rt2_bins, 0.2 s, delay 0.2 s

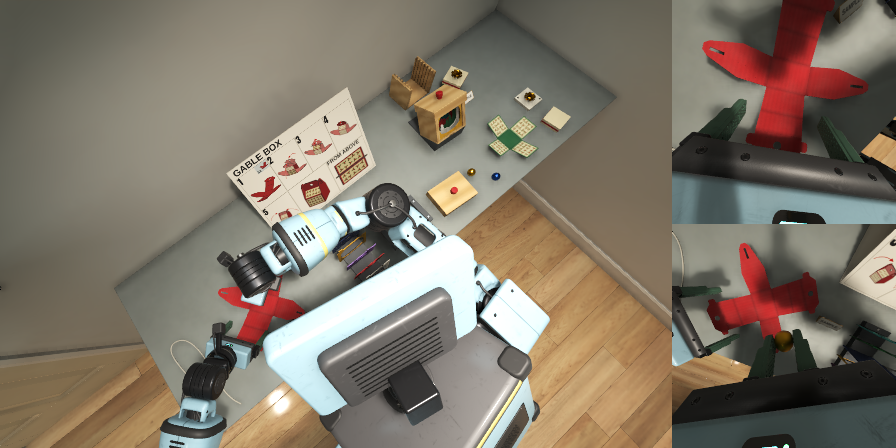R 523 56 1007, 14 7 -99, 43 -90 0, 25. L 504 201 878, 22 -44 -87, -89 -45 0, 100. Base. Camera 290 -23 1807, 23 -19 -95, -76 -65 -6

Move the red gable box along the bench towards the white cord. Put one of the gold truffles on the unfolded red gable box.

0 134 147 93 132 122 141 200 128 128 129 128 128 128 23 128 128 128
